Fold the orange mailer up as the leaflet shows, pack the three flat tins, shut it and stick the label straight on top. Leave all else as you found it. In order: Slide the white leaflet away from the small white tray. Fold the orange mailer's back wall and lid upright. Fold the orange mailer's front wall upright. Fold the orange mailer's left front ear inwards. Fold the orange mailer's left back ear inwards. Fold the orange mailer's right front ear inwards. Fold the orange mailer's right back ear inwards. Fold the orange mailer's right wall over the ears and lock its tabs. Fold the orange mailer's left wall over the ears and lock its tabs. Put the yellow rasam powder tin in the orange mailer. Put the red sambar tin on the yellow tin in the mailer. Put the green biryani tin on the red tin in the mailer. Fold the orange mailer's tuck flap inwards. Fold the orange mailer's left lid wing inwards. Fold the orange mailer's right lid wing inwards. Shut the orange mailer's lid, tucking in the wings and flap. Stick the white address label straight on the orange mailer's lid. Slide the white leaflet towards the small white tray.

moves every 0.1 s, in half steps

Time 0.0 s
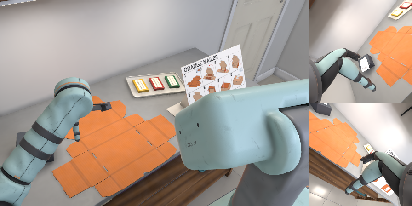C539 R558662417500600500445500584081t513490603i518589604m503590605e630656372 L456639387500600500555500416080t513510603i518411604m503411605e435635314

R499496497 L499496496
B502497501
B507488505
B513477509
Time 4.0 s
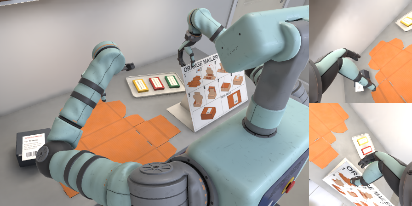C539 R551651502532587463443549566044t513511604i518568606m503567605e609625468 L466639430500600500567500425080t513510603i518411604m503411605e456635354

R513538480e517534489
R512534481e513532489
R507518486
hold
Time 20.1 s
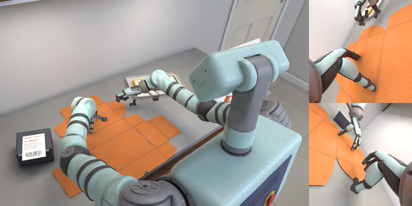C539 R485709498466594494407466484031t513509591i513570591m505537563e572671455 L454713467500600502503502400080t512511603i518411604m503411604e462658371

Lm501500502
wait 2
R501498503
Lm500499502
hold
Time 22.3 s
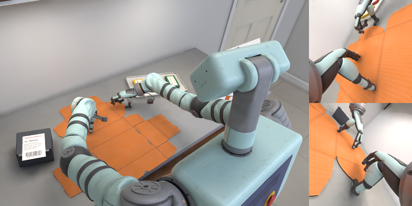C539 R480713498465593494408464485034t511506592i513570591m505537563e563666454 L454713467499600503503503400080t513511603i518411604m502411605e462658371

R495486497498500512500t501505499
R496484495497500514500t501505499
R495482493497500514500t502506498 Lm503498501
R492480494496500516500 Lm503498500
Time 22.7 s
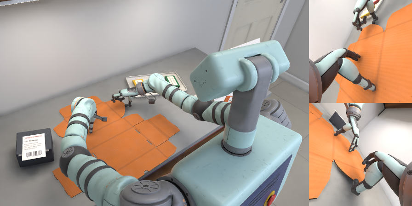C539 R480710498456589493412455486033t511508592i513570591m505537563e566669454 L454713467499600503503503400080t513511603i518411604m502410605e462658371

R491480491497500519500
R489478490495500522500t503505498 Lt501499500m504498500
R489478487494498524500
R487480486496498525500 Lt501498500m505498501
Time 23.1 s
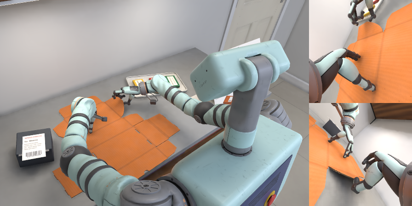C539 R479704497442581490420441487029t512511590i513570591m505537563e568672452 L454713467499600503503503400080t512510603i518411604m502409605e462658371

R485482485496500525500 Lt502498500m505499501
R484484483495500527500 Lt502496501
R484488483495500527500t502499500 Lt502496501
R488494489496500516500t502497500 Lt502495502m504501502
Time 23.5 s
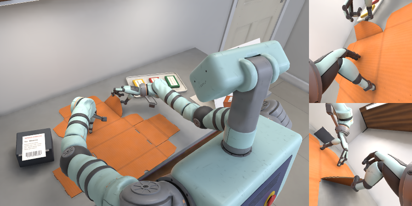C539 R476700494429569489432428489027t513514589i513570591m505537563e568676449 L454713467499600502503502400080t513510603i518411604m503408605e462658371

Rt501496501 Lt502494502
Rt501495501 Lt502495501m504502502
Rt501495501
R495506497499500502500t501495501 Lt501497500m504503501
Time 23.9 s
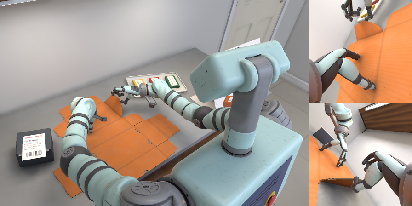C539 R476699494428569489432427489029t513512590i513570591m505537563e568676449 L454713467499600502503502400080t513508603i518411604m503408605e462658371

Rt502495501 Lm504504501
Lt501497500
Rt502496500 Lm504505502
Rt502496500 Lt501497501
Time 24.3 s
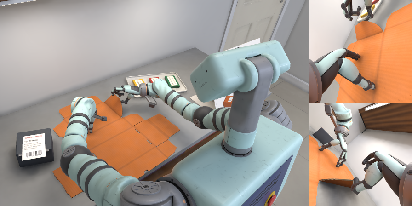C539 R477699494428569489432427489031t512509591i513570591m505537563e568676449 L454713467499600502503502400080t513508603i518411604m503408605e462658371

Lm504505502
Lm504505502
Rt503497500 Lm504505502
Lm504506502
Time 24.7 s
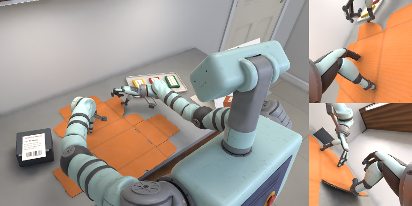C539 R476700494428569488432427489034t514507591i513570591m505537563e567676449 L454713467499600502504502400080t514509603i518411604m504409605e462658371

Rt500501500 Lm504506501
Rt499502500
Lt499496501
hold
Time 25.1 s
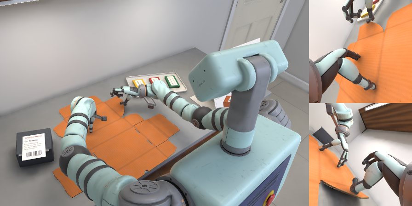C539 R476700494428568488433427489032t513508591i513570591m505537563e567676449 L454713467499600502503502400080t514509603i518411604m504409605e462658371

Lm503506502
hold
Lt499496500
hold
Lt498496501
Lm503507503
hold
Lm503507503
hold
Lm503507502
Lt498497500
Lm503508501
hold
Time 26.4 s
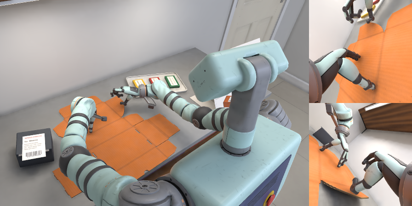C539 R476700494428568488433427489032t513509591i513570591m505537563e567676449 L454713467499600503503503400080t513508603i518411604m504410605e462658371

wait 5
Lm502508502
hold
hold
hold
hold
Lm503509503
hold
hold
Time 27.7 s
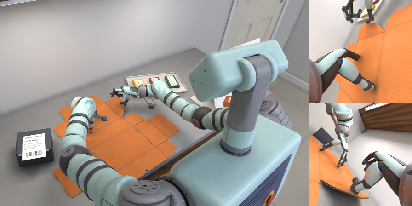C539 R476700494428568488433427489032t513509591i513570591m505537563e567676449 L454713467499600503503503400080t512508603i518411604m503410605e462658371

Lm503509502
Lt500497501
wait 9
Lt501497501m504509502
Lt501497500
hold
Lm503509501
hold
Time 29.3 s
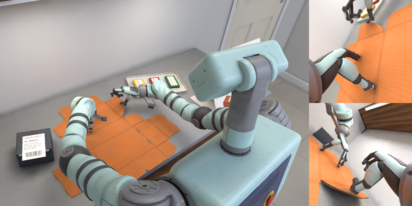C539 R476700494428568488433427489032t513509591i513570591m505537563e567676449 L454713467499600502503502400080t513508603i518411604m504410605e462658371

hold
hold
hold
Lm503510502
hold
Lm503510503
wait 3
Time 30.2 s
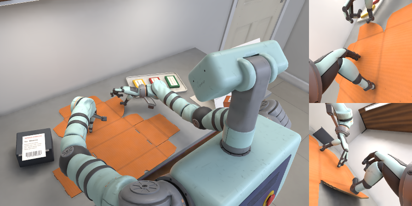C539 R476700494428568488433427489032t513509591i513570591m505537563e567676449 L454713467499600502503503400080t513508603i518411604m503410605e462658371

hold
hold
hold
hold
Lm503511502
hold
hold
hold
Lm502511502
hold
hold
hold
hold
hold
hold
hold
hold
Lt501497501
hold
Lm503511502
hold
hold
hold
hold
hold
hold
hold
hold
hold
hold
hold
Lt502497501
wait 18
Lm503510503
hold
hold
hold
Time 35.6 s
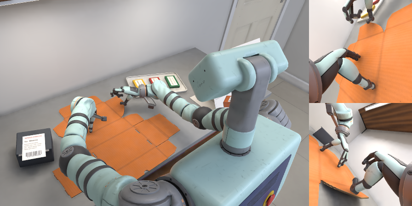C539 R476700494428568488433427489032t513509591i513570591m505537563e567676449 L454713467499600503503503400080t513508603i518411604m504410606e462658371

hold
hold
Lm503510502
Lt501498500
Lm503510501
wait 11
Lm502511502
hold
hold
hold
hold
hold
hold
hold
Lm503511503
hold
hold
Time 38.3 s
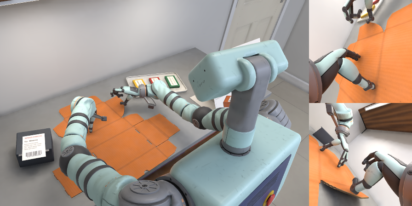C539 R476700494428568488433427489032t513509591i513570591m505537563e567676449 L454713467499600503503503400080t513508603i518411604m503410605e462658371

hold
Lm503511502
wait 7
Lm503511501
hold
hold
hold
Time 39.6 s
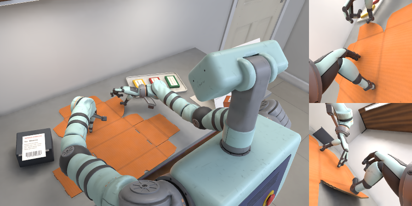C539 R476700494428568488433427489032t513509591i513570591m505537563e567676449 L454713467499600502503502400080t513508603i518411604m504410605e462658371

hold
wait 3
R520502513485504499500t500503499i500497500 L507488479497496494500
R541506526471508499500t500505499i500495500 L513464462499490488500m503511503
R547506527467508499500 L523466447505484482500t500502501m499500501
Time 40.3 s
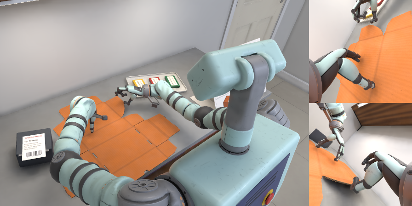C539 R481702498428567481432427502027t513512590i513566591m505537563e570677450 L456709462505600503509503400078t514506603i518411604m506420607e457658366

R543506522467510499500t500505500i500495500 L533484432508480477500t499503501m498492499
R530506516469514495500i501495500 L538494427509480473500t499503500m498491498e467526422
R515510510471514491500t501503500i501495500 L538500427509480473500t499502499
R506512510472514490500t501502500i501495500 L538502427510480472500m499497499
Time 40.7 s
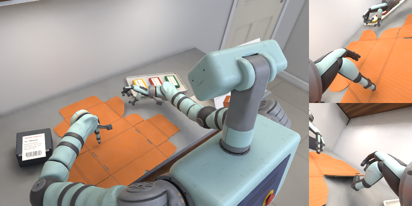C539 R486704502429564472430434526020t514516591i514560591m505537563e573677451 L464708447522597513526507404080t513510603i518411604m504411605e449664348

R504512509470516489500t500502500i500495500 L540502428510480472500t500501500
R503510508472516490500t500502500i500495500 L540500428508478472500
R503510508472516490500t500504500i500495500 L540500428509478473500
R503510508472518490500t501504500i501495500 L540502428510480472500
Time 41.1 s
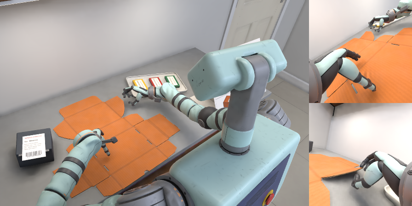C539 R487708504430563466430448549014t514519591i515555592m505537563e574678451 L473708432537589526543508410080t513511603i518411604m504410605e449673329

R503510506472518490500t501504500i501495500 L539502430510480472500
R503512506472516490500t501504500i501495500 L539502430509480473500
R503512508472516490500t500504500i500495500 L542502429511480474500
R502512505472516490500t500504500i500495500 L542502429511478474500
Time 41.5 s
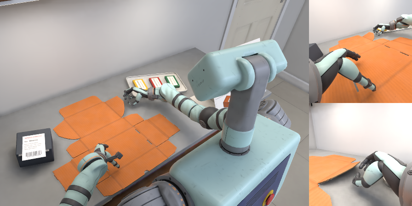C539 R487711506430560461434467567006t515524591i515549592m505537563e575678451 L482708417549578540558505419080t513511603i518411604m503410605e456682311

R499516502472516490500t500504500i500495500 L541504431509480473500
R495520497472516488500t500504500i501495500 L535514442509484478500
R490520493472514488500t500504500i501496500 L528524456507486483500
R495512493483508493500t500504500 L516528474503492490500
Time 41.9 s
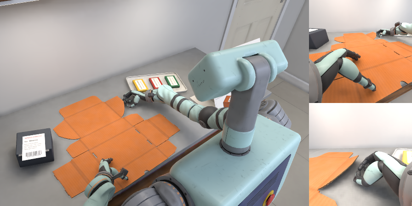C539 R485715505431557456440488579000t515529591i516543592m505537563e574677451 L488712406554567550568501426080t513511603i518411604m506407604e469688295

Rt500504500 L505526491
Rt500505500 L503522499m497504502
Rt500505500 Lm493506502
Rt500505499 Lm492507503
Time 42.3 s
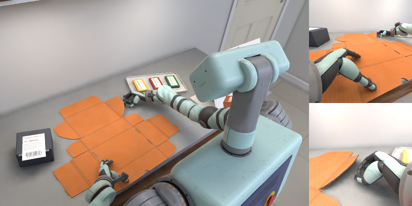C539 R485715505431557456440488579000t515533591i516543592m505537563e574677451 L488713406553567552568503427080t515511603i519411604m510406603e471689292

R499500502t500502498i500497498 Lt498500500m491508503
Rt499502498m500500498 Lt497499500m490509503
Rm500500497 Lm489510503
R499498497t500502499 Lm489511503
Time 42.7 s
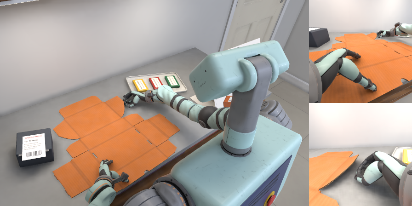C539 R485715505431557456440488579000t515533590i516542591m505537560e574677452 L488713406553567552568503427080t514512603i519411604m510406604e471689292

R488498485499498502500m500500497 Lt496498501m488511504
R475500474498494504500t500502499 Lm488512504
R472498467497492505500m500500498 Lm488513504
R471498465497492505500 Lm488514503
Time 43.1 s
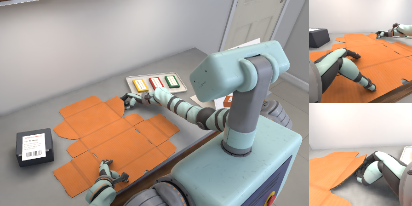C539 R480715499431554452437488577000t515533590i516542591m505537558e572677450 L488713406553567553568504427080t513511603i518411604m509407605e472689292

R472498463498492508500t500501499 Lm487515503
R472496463500490509500t500503498i501497498m500500499
R473492461501490507500m500500498 Lm487516503
R477486463501490507500t500503498m500500498 Lt497497501m487516502
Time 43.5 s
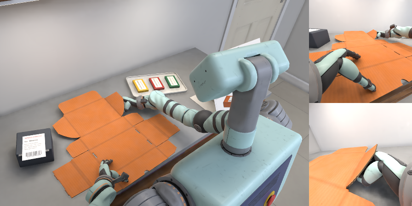C539 R474714490432551447432484572000t515533590i517542591m505537556e568679447 L488712406553566553568505427080t513511603i518411604m507408605e472689292

R490472468496482507500t500501499i500499499 Lm487517502
R502458474495472509500t501508495i501492495m500500501 Lm487517502
R511458479504470509500t503516490i503486489m500500501 Lm488517502
R516460479513472509500t504519487i504482485m500500499 Lm488518502
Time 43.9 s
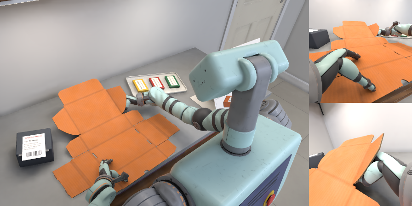C539 R475707485440547435421478557000t513535589i516542591m505537556e567677448 L488712406553566553568505427080t512511603i518411604m507408605e472689292

R518462478517472511500m500500498 Lm487518502
R518466478518472509500m500500498
R517472477519472507500t505518487m500501498 Lt499497501m487519502
R517480475520472506500
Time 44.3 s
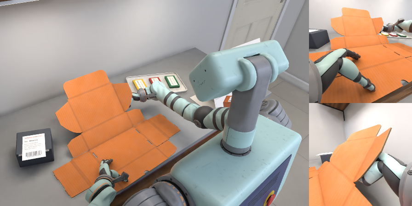C539 R480701480451553431413466535000t513535589i516542591m505538554e569676450 L488712406553566553568505426080t512510603i518411604m506409605e471689292

R517482475521472504500
R517482475519472503500t504516488i504484487m500500498 L504520497490500493500t500498500m487520501
R517484475520472501500t503512492i503488491m500500498 Lt500499500
R516484474521470502500t503507495i502492494 Lm486521501
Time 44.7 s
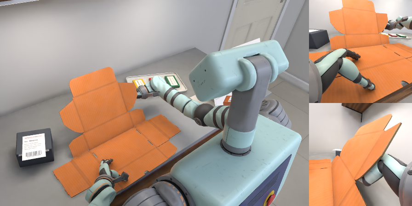C539 R484698475465563431409460509000t513535589i516542591m506538552e569674451 L488712406553566553568505426080t512509604i518411604m505410605e471689292

R517486473519470503500t502502498i501496497m500501498e501488512
R518492471516472504500t502498499i501500499 Lt500501500
R518496469518470505500i501501500m500500502
R517498468518470505500m500499504 Lm486521501
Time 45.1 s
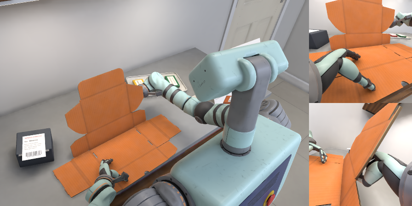C539 R489697469478572434411457482000t513534588i517543591m505538552e569673453 L488712407553566553567506426080t512510603i518411604m505410605e471689292

R515504467515470506500t501499501m500499505 Lt501501500
R513510466515470506500t501501500i500497498m500499502
R507512461517472507500t501499501i500499500
R503512456519474507500t502507496i501493495m500500501
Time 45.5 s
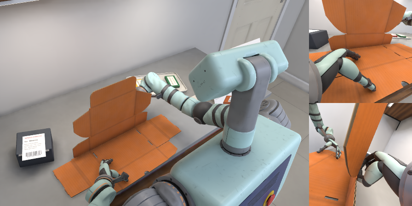C539 R491699461489580440420457458000t514533589i517542590m506537555e567672452 L488712407553566553567506426080t513511603i518411604m505410605e471689292

R499516450522478509500t503511494i502490494
R498518447525484513500i503489493 Lm486522502
R501518451522490514500t503512493m500500499
R504518462519496512500t503513493i503489493
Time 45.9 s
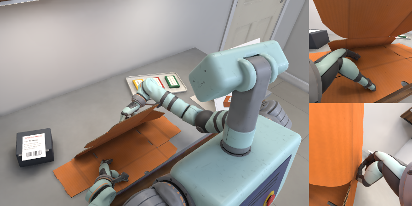C539 R491703451487588454430459442000t514534589i516542590m506537555e570679447 L488712406553566553567506426080t513511603i518411604m505410605e471689292

R505512478511498508500t503514492i503488492
Ri503487491 L504522497m486522501
Rt503515491
Rt503516491i503486490
Rt504517490i504485489 Lm486523501
Rt504517489
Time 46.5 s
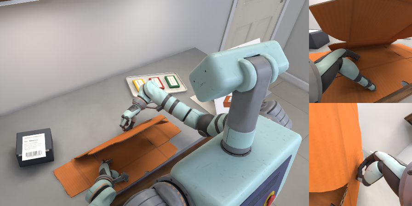C539 R492704450485589457431459440000t513535590i516542591m506537555e572682445 L488712406553566554567506426080t513511603i518411604m505410605e472689292

Rt504517488i504484487m500500499
R499498502499500497500
R499492520492502494500t504518487 Lm486523500
R498484538483504489500t504517488
R497480544481506488500t504518487i504483486m500501499
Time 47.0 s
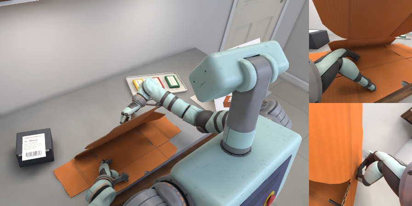C539 R491703454488587451428459444000t513535590i516542591m506537554e570678448 L488712406553566554567506426080t513511603i518411604m505410605e471689292

R497482541481508488500t505519486i505482485
R499486536484512492500
R501490532488514494500
R499494529489512494500
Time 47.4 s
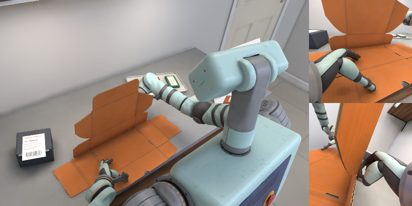C539 R491700462490580441421458455000t513535590i516541591m506538553e566671452 L488712407553566554567506426080t513511603i518411604m505410605e472689292

R495498527492508498500t504518488i504484487m500500499
R493502526496506498500t503513491i503489491m500500498
R495502527500504500500t502508494i502493494
R510504541508502511500t502504497i501497497m500501498
